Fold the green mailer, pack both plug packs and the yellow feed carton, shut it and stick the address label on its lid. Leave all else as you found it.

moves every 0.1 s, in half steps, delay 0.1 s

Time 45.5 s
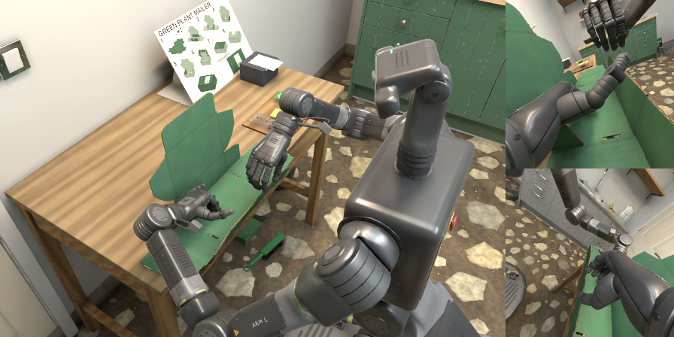C543 R509703448488598484443480420042t515518625i521575625m504575626r487576621l472578609e580703512 L469727441542588522467537413000t616456540i521443626m504439625r488434621l461380589e479716351

R535580482
R498572500 Lt500500499
R469550520
R458524526 Lt501500500
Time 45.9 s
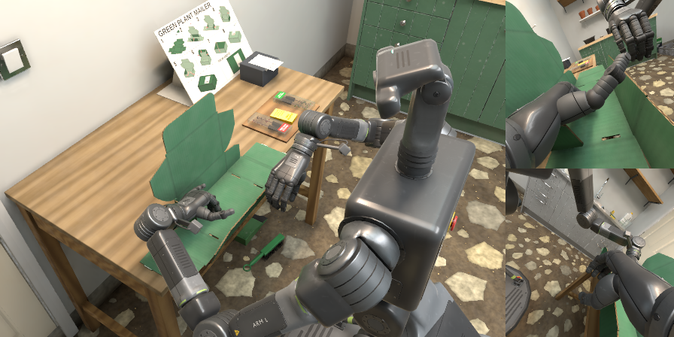C543 R518717444485597479444474421042t515518625i521575625m504575626r487576621l472578609e596710509 L470727441542588522467537413000t616456539i521443626m504439625r488434621l461380589e479716351

R461508523 Lt500499500
R474502517 Lt500500499
hold
Lt499500500
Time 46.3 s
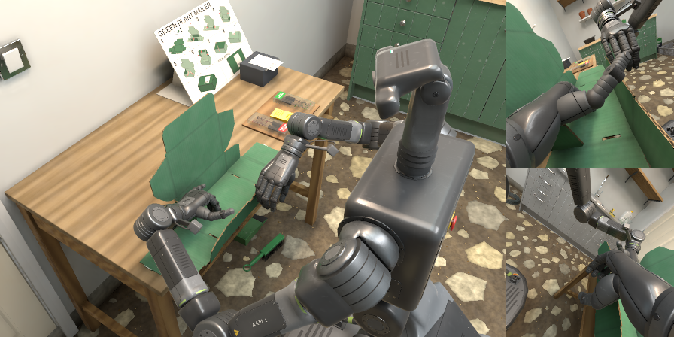C543 R512719448485597479445474421042t515518625i521575625m504575626r487576621l473578609e594710508 L469727441542588522467537413000t616455539i521443626m504439625r488434621l461380589e479716351

R496500501l499499500 Lt500500502
hold
Lt500506512
Lt499506512
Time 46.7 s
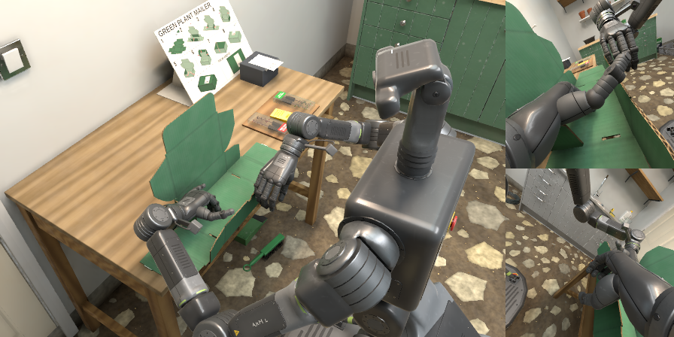C543 R512719448485597479445475421042t515518625i521575625m504575626r487576621l473578609e593710508 L469727441542588522467537413000t616456540i521443626m504439625r488434621l461380589e479716351

Lt498506512
Lt497507512
Lt497506512
Lt496506512
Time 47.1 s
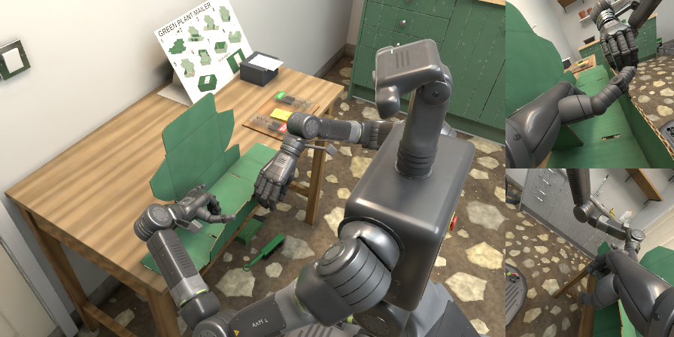C543 R512719448485597479445475421042t515518625i521575625m504575626r487576621l473578609e593710508 L469727441542588522467537413009t614465558i521443626m504439625r488434621l461380589e479716351

Lt496505511
Lt495506511
Lt495506511
Rl499500500 Lt493507513
